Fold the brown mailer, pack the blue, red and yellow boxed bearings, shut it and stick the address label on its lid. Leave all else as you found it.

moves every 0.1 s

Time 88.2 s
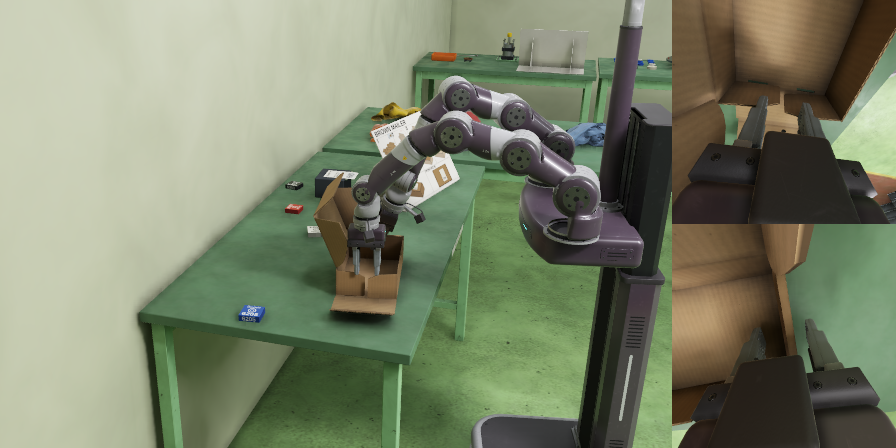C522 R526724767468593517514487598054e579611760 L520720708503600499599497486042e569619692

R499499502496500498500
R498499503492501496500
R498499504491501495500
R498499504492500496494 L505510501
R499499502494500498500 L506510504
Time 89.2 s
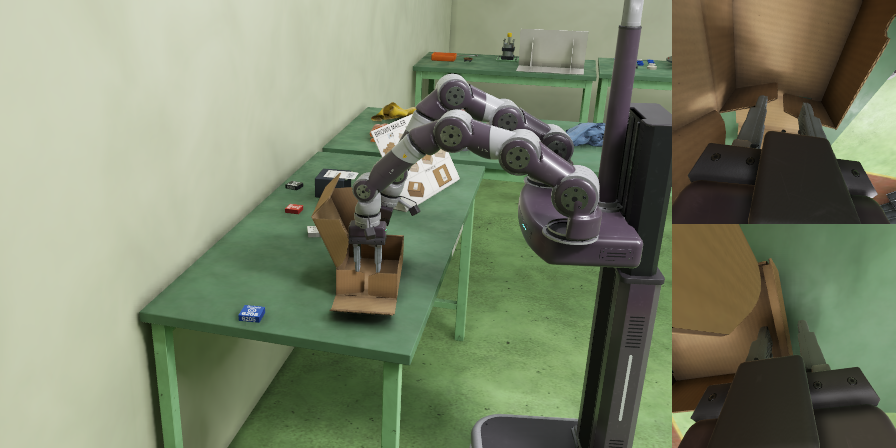C522 R526724768476597503514500599030e578611766 L521719712504600499599496486043e570619695

L516491495
R502499499500500500494 L524488489500500499494
L526484481501497499500
R502499499500500500494 L522480476501494499494
L514485476502489500500
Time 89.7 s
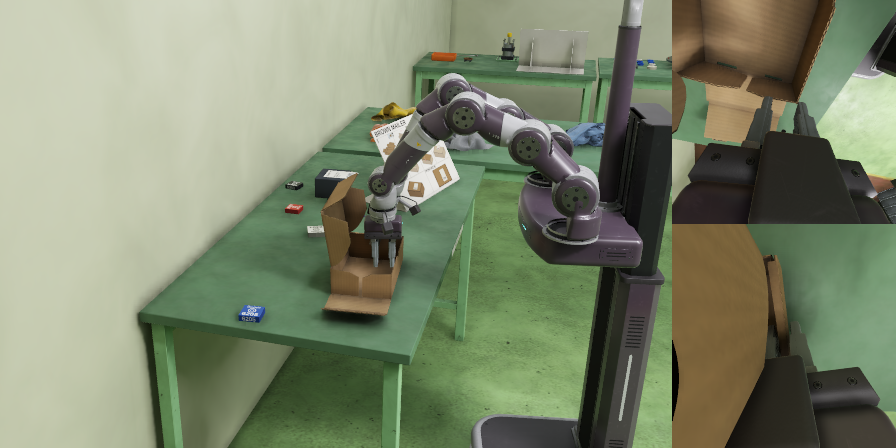C522 R526724768476597503514500599018e578611766 L531712703505600501600495492031e575607690

R500500500500500500494 L507493478503484500494
R500502500 L501497479503482500500
R501504500500500500495 L498500479503482500494
R501505500 L497502479503482500500
L496503479503482500494
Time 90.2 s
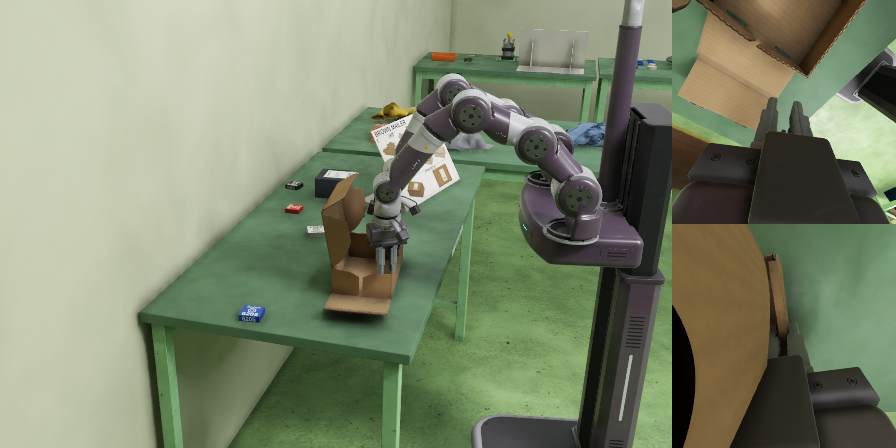C522 R526724768476597503514500599013e578611766 L531711692503600509597495525013e576603681

L496503479503482501500
L495503479503483501496
L495502480503483501500
L495503480503482501497
L495503480503482501500
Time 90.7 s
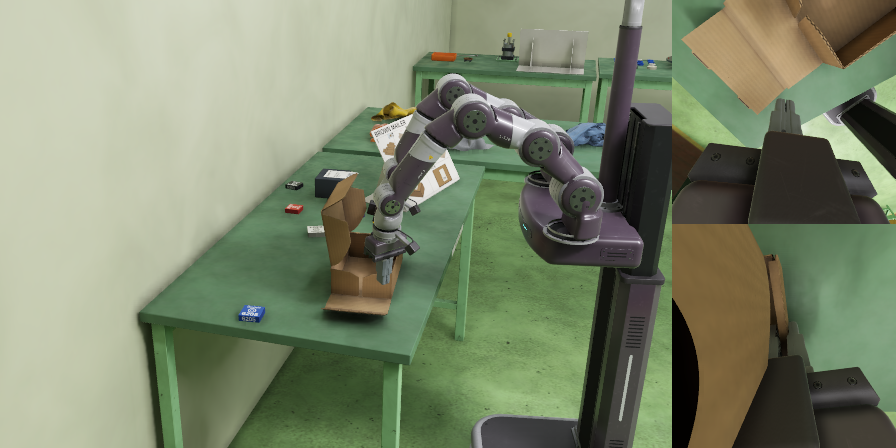C522 R526724768476597503514500599013e578611766 L528713681497599515583494556000e575604672

L496503479503482500500
L495503479503482500500
L495503480503482501500
L494505481503483501500
L493506482503483501500
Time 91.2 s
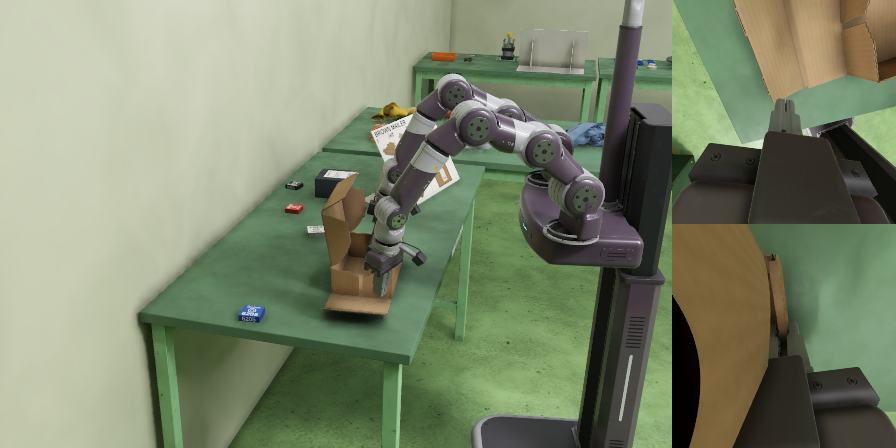C522 R526724768476597503514500599013e578611766 L525715671492598519563490577000e574606664

L491509484503482501500
L489512487503482501500
L488515491503482501500
L488516494503482501500
L488516497503482501500
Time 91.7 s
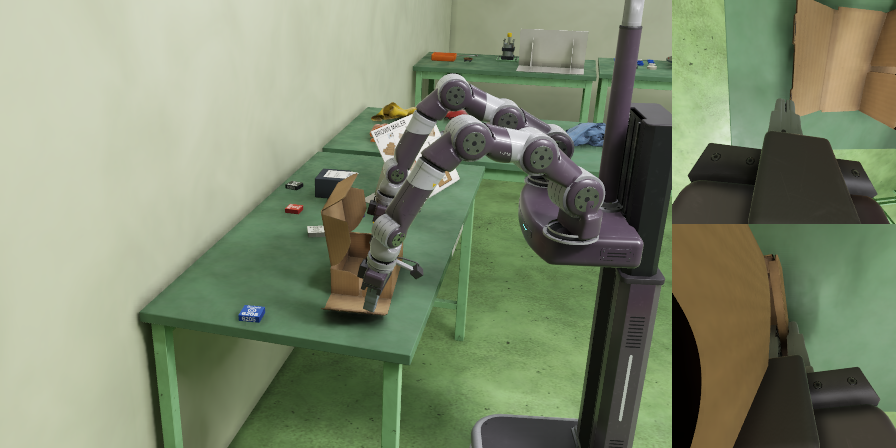C522 R526724768476597503514500599013e578611766 L519724664483596520530485594000e571613659

L488518500503483501500
L488526501502487501500
L489531500501492501500
L494521500
L499507501500499500500
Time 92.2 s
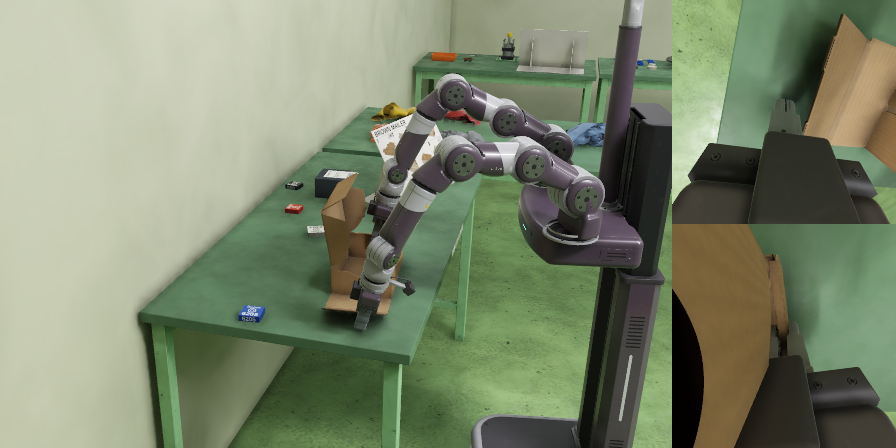C522 R526724768476597503514500599013e578611766 L513736664479596520514483598000e566624659

hold
hold
hold
hold
L491495513500503500500
L483489526500506500500
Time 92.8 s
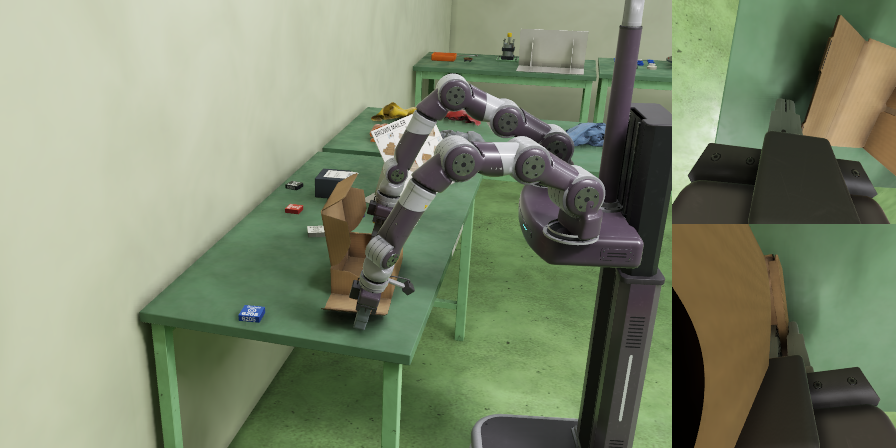C522 R526724768476597503514500599013e578611766 L512735666479596520515482597000e566625660

R501505501500500500500 L489480529498504501500
L499471528497501501500
L505465530
L507465533500500500515
L507470534505500499500
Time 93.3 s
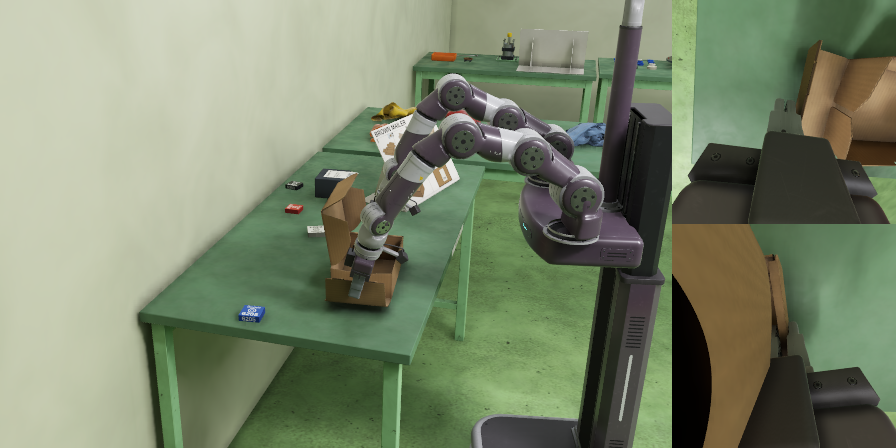C522 R526724768476597503514500599013e578611766 L510722680479596518518486597002e569613671

R501505500 L506478532511501497530
L505487527516501496500
L505494524518500497535
L504501522518500497500
L504506522517500497504
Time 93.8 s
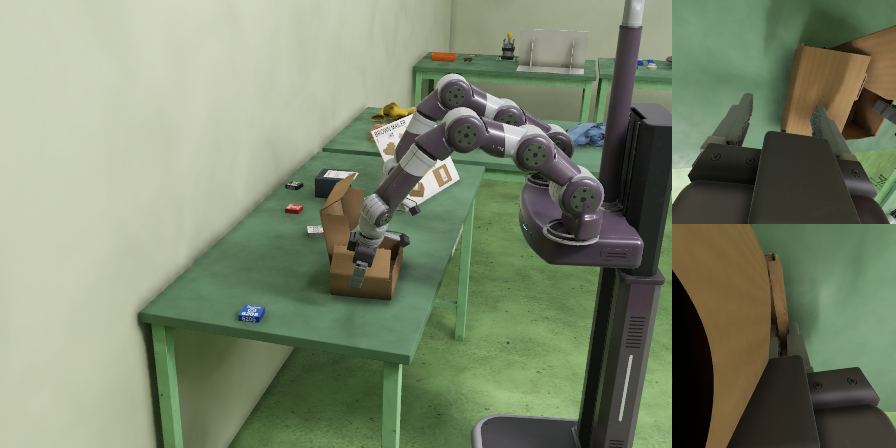C522 R526724768476597504514500599013e578611766 L513714696484589543517460590078e570612671

L505509524513500498500
L506510526508500499500
L504507518504500499500
hold
hold
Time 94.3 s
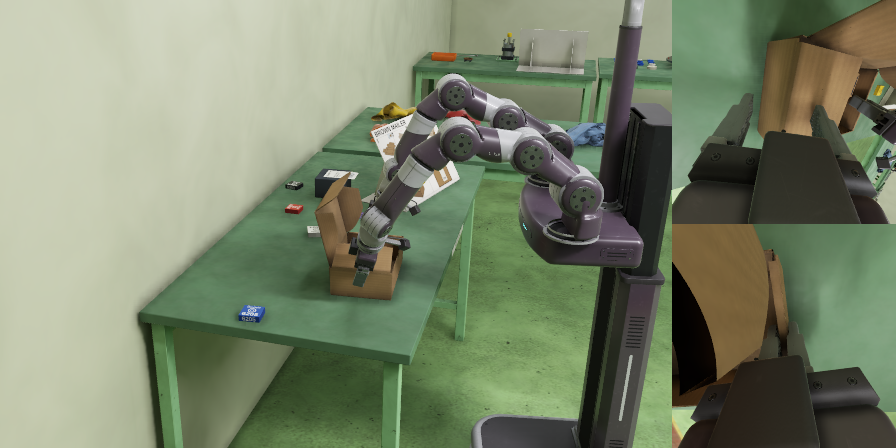C522 R526724768476597503514500599013e578611766 L515717705487582556516446583078e568617672

hold
hold
hold
L502504508496500501484
L503507514493500501472
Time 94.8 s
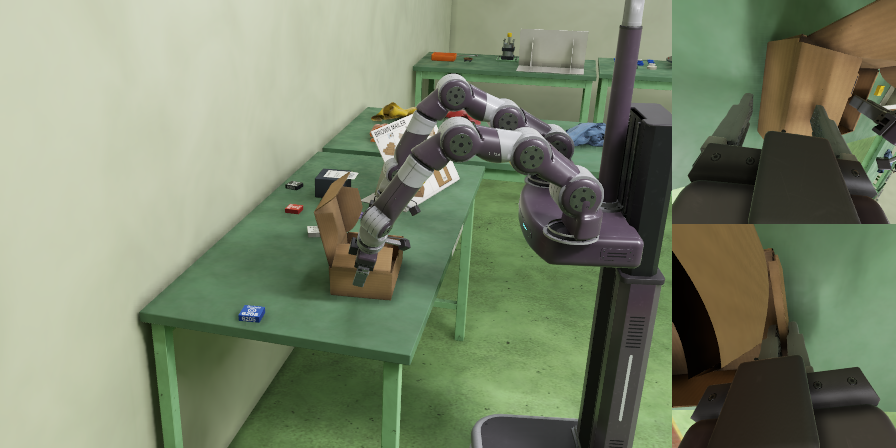C522 R526724768476597504514500599013e578611766 L515717706486583555516447584071e568617673

L503509514487500502500
L501510511483500503497
L499509507484500503500
L498509503486500503500
L497509501486500503500
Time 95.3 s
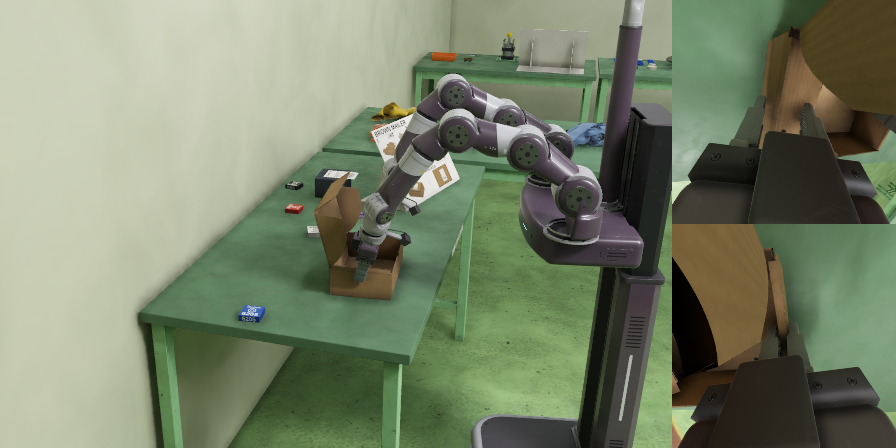C522 R526724768476597503514500599013e578611766 L515722711482593532518471594047e569615684

L497510501486500503495
L495515501485500503500
L493519500485500503500
L492518498487500503500
L493514496489500504504
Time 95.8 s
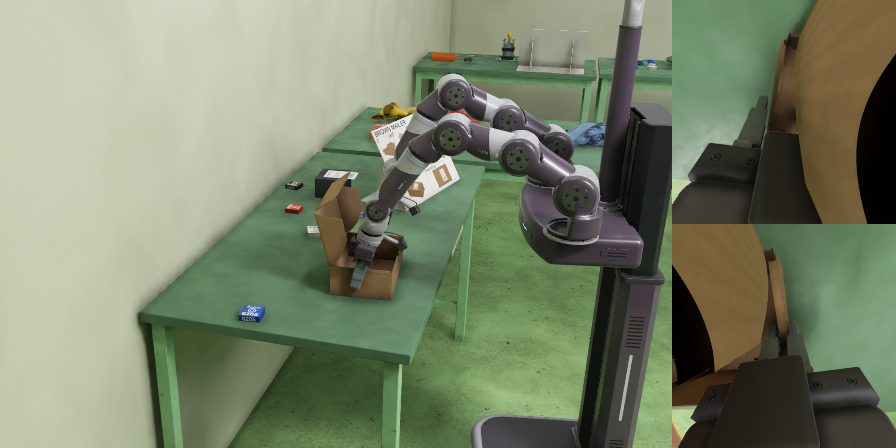C522 R526724768476597503514500599013e578611766 L512730711478597508520497598042e568621693

L494507495489500507500
L495502495489500510503
L495498496489501513500
L495496496490502516504
L496494496491502517500
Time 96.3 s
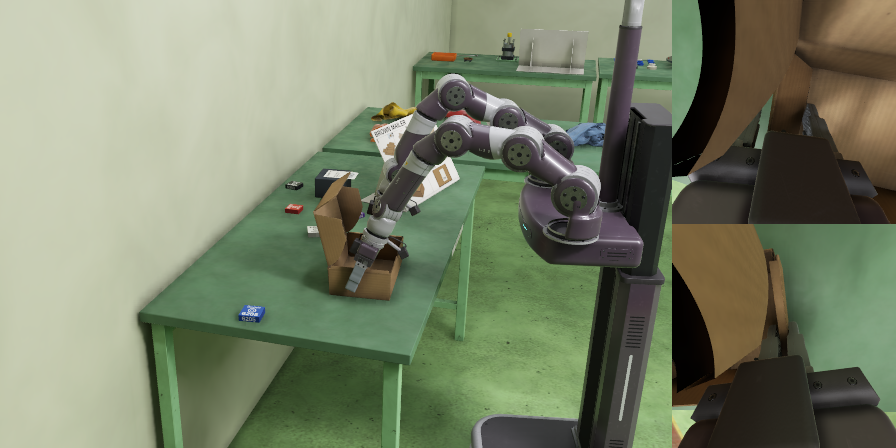C522 R526724768476597503514500599013e578611766 L509731709459591491520519596055e572623699

L498493496492503517500
L498493494494504516500
L499494492498504515500
L499498490500502510500
L498502488500500504500
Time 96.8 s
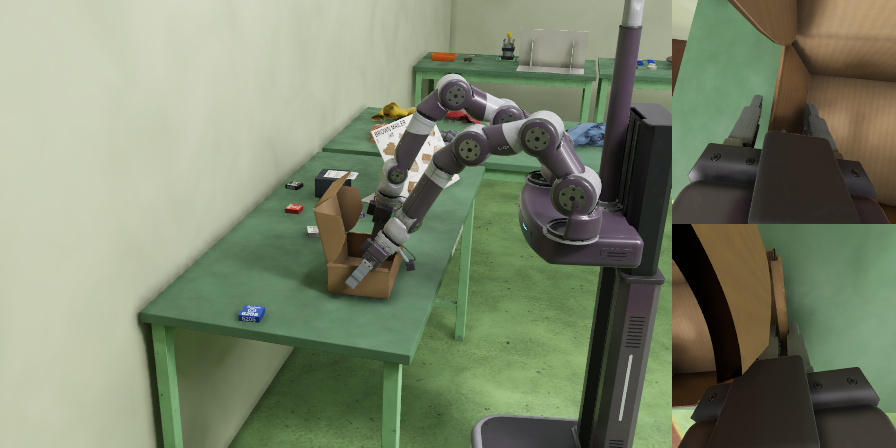C522 R525724768476597503514500599013e578611766 L509728708437577489519529594056e583629697

L498505489498499501500
L499506490496499501500
L499505491494500502500
L499504491492500502500
L499505491492500502500
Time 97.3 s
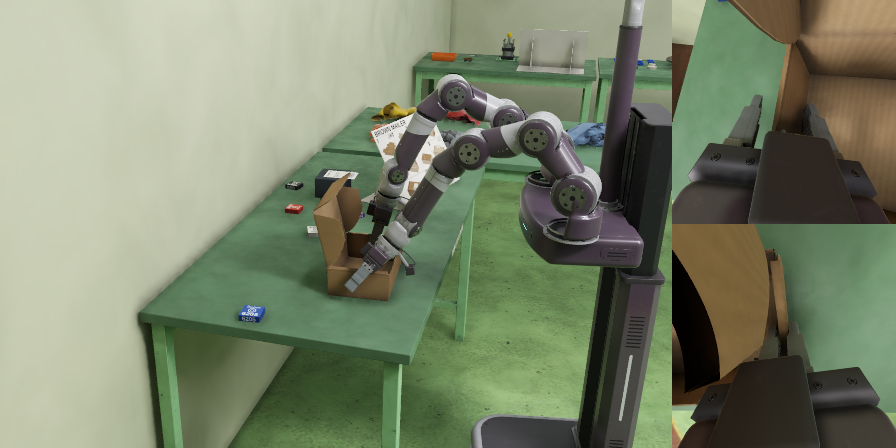C522 R525724767475597504514500599013e578611766 L508730706435574485518536592056e582631698

L499505491492500502500
L499506491492500502500
L499507491492500501500
L500507492495500501500
hold
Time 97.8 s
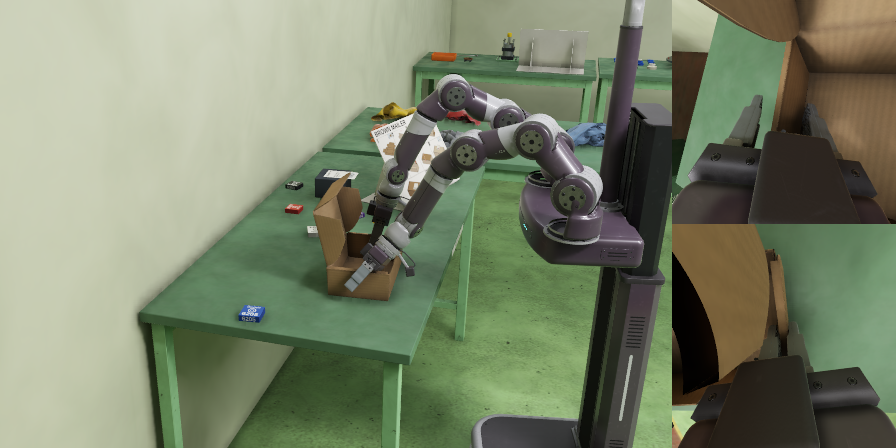C522 R525724767475597504514500599013e578611766 L508730705433571476518546587055e581633701

hold
hold
hold
hold
hold
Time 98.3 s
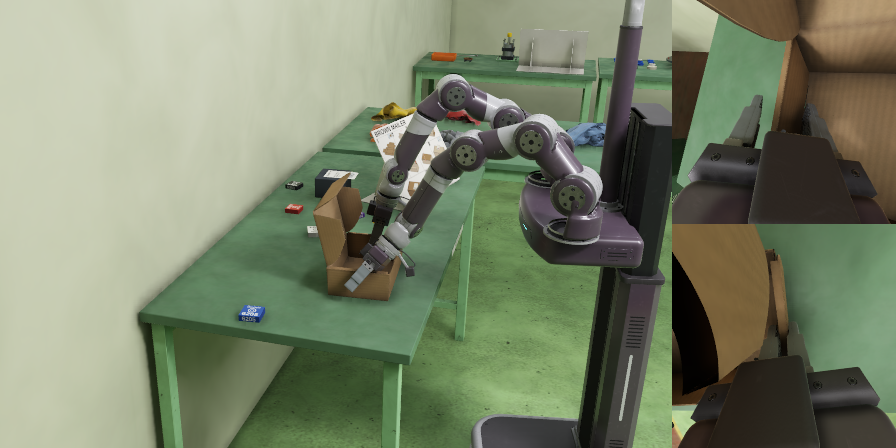C522 R525724767475597503514500599013e578611766 L508730704434571476517546587055e581633701

hold
L499507494
L499509494499501501500
L499512495501501501500
L500514496503500501500
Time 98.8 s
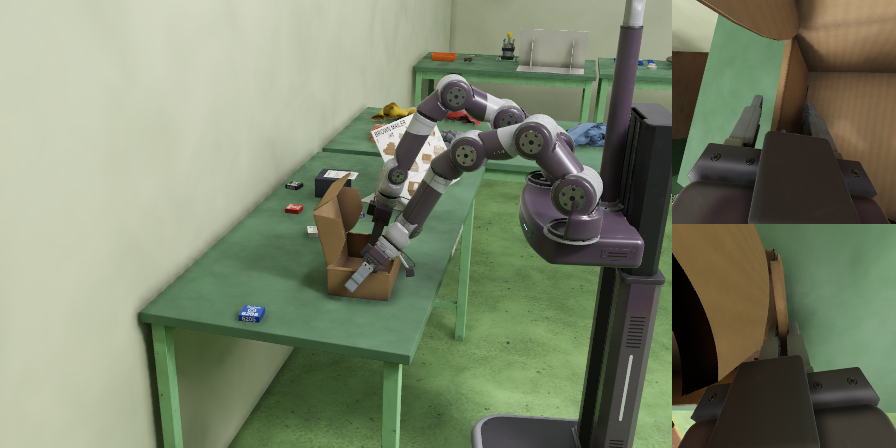C522 R525724767475597503514500599013e578612766 L508731704434571476518546587055e581633701

L500514498504500500500
L500514499505501500500
L500513499505501501500
L500512499
L499506499503501502500
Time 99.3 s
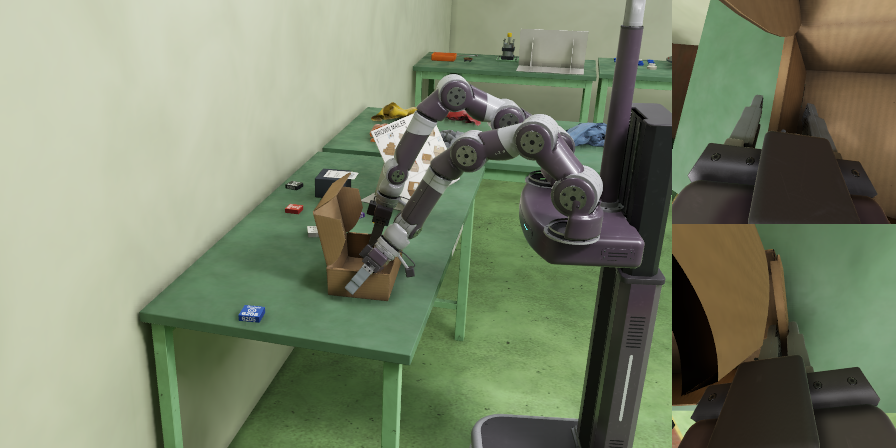C522 R525724767475597503514500599013e578612766 L508732705436574480518540590054e581633700

L500501500503501501500
L502497500503498495500
L504495501504496489500
L507492504508496486500
L511490505510497486500
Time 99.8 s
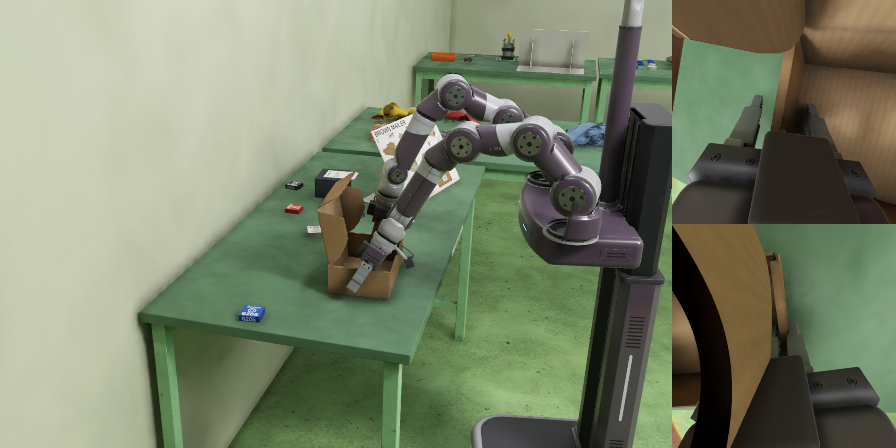C522 R525724768476597503514500599013e578611766 L511730706449584483519530594054e577625699

L513488505511498486500
L513489505511498487500
L508493504507498492500
hold
L501499500501500499500
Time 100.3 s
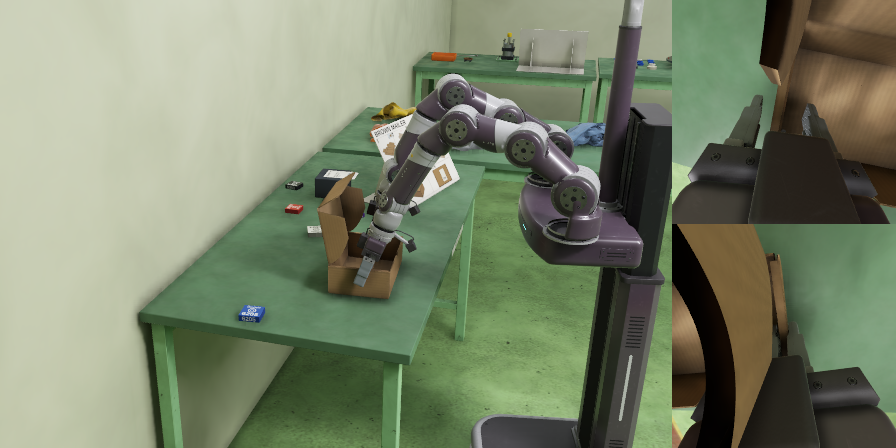C522 R525724768476597503514500599013e578611766 L515726708464593494519513597054e573616697

L501499500
hold
R503504501500499499532 L501498499500500499500
R503502501 L498490498502500496500
R502496501 L496482497505500494500
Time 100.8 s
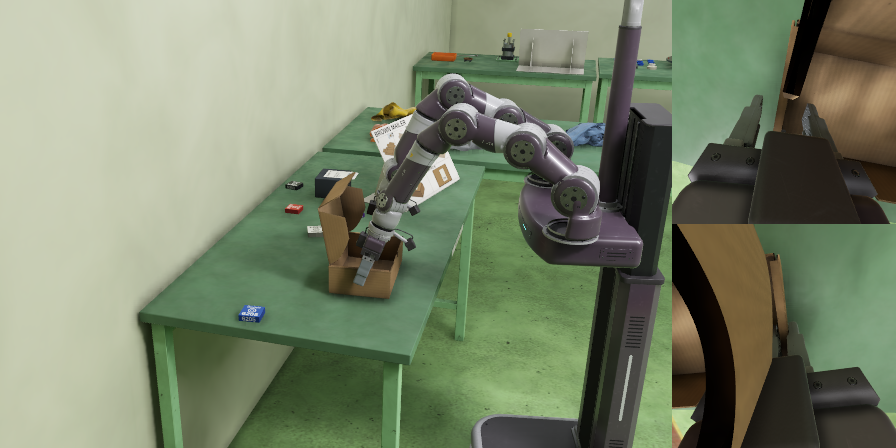C522 R526724768476597503514500599013e578611766 L515724708467594496519511597054e573614696

R502477500 L496478497507501492500
R504460502 L497477497507501492500
R518468512 L499481499505501495500
R529487525 L500488497502501499500
R524499536500500500500 L495496481501501501500
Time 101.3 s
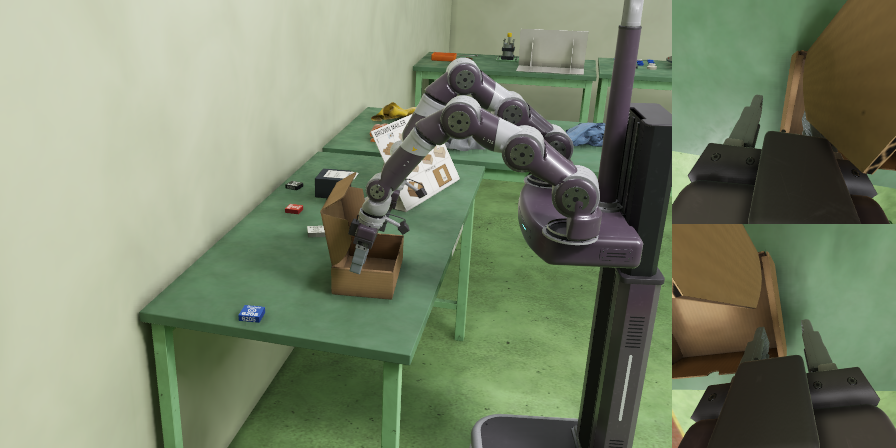C522 R531712772476597503514500599045e586600770 L513715707477597505521500598054e573609690

R510501543 L489502463501502503500
R491500542 L485505453500503503500
R480500537 L486504451500503503500
R485499523 L487503451501502504500
R495499508 L487503452501502504500
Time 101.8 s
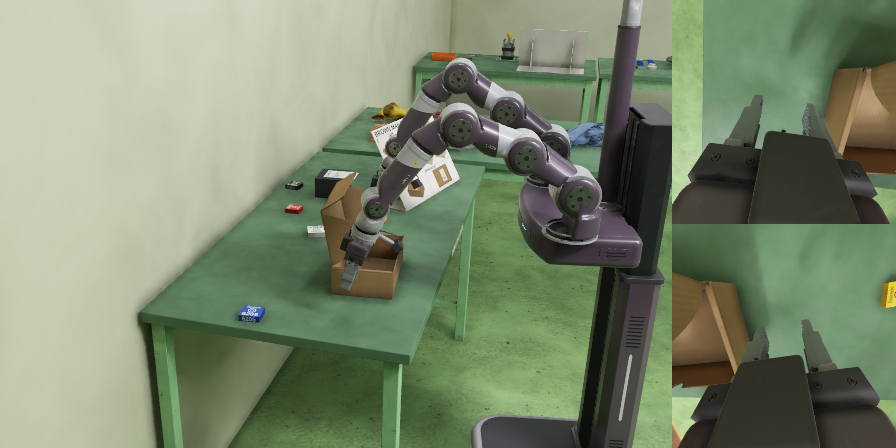C522 R529712793477597503513501599045e585603781 L505717683472596508526499597054e569611675

L487503452500503504500
L488503455500503504500
L493502472
hold
hold
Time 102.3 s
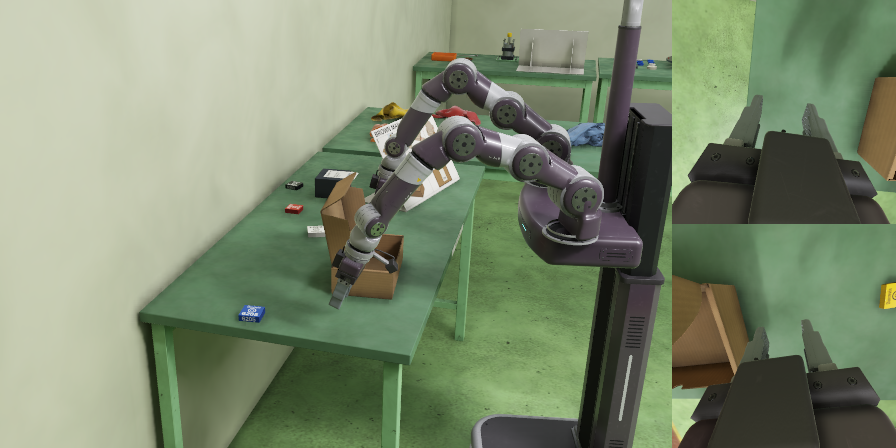C522 R528712793476597503513500599045e585603781 L500718666468594510529499596054e568614664

L502499501
hold
B506497501
B515493504
B526488507
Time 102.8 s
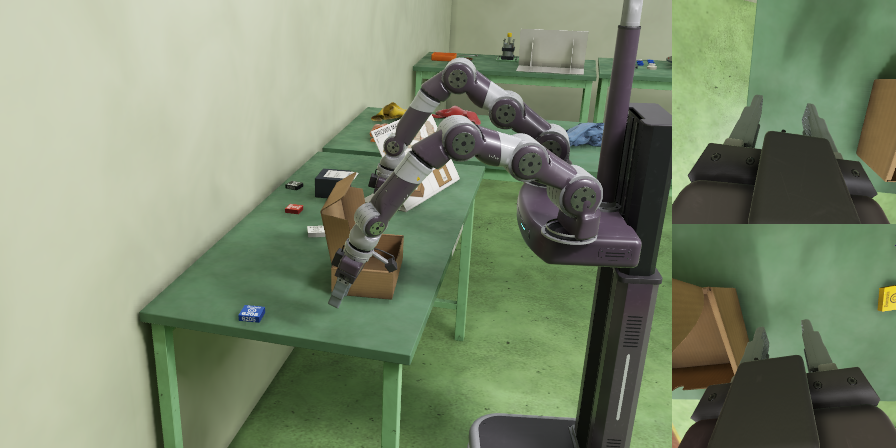C522 R527712793476597503513500599045e582603783 L499717666467594510529500596054e565615666

B536484509
B546480511
B552477512
L500500501 B555475513
B557475514
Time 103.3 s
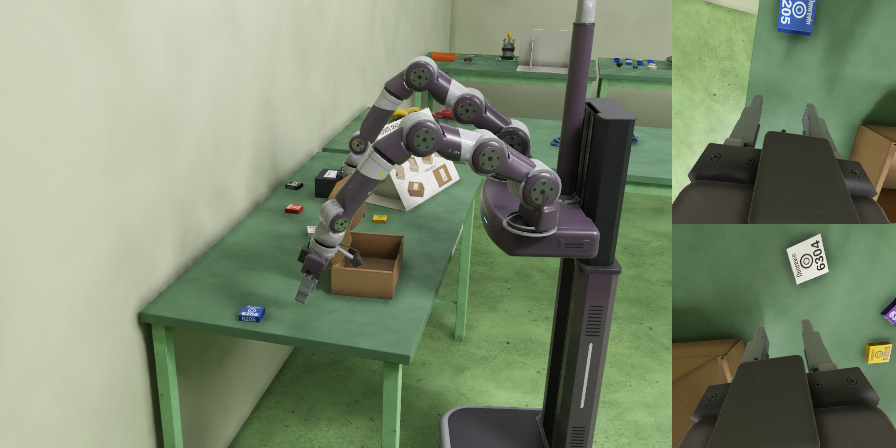C522 R502712801476597502509500600045e556603793 L479718673467594509525500597054e544615675

B558475515
B556476514
B551477513
B544480511
B536484509
